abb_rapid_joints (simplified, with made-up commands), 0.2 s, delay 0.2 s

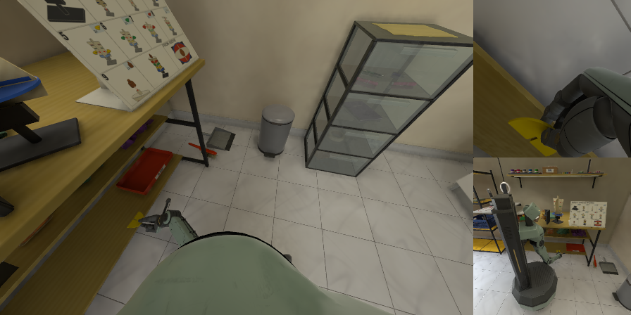R joints -35 14 57 52 -43 107, 510 468 119, 21 98 -5, -2 -4 -100, 0, tips 20 48 148, 31 66 150, 7 66 149, -13 50 70. Torso joints 72. Base. Head -10 49. Camera 107 -13 1049, 64 -11 -76, -17 -99 0
MoveAbsJ [-34.8,14.2,56.6,51.8,-42.7,106.6], v10, fine, tool0;
g_MoveTo 0.0;
Set_thumb [19.8,48.4,147.5];
Set_index [30.8,66.0,149.7];
Set_middle [6.5,65.8,149.3];
Set_ring [-13.4,49.6,70.2];
Set_torso [71.7];
Set_base [0.0,0.0,0.0];
Set_head [-9.9,49.2];

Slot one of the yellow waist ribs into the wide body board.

MoveAbsJ [-34.3,11.9,62.0,50.0,-45.0,109.2], v150, fine, tool0;
Set_thumb [23.6,78.6,133.1];
Set_index [27.6,51.3,143.2];
Set_middle [7.3,51.8,141.8];
Set_ring [-13.5,52.3,67.7];
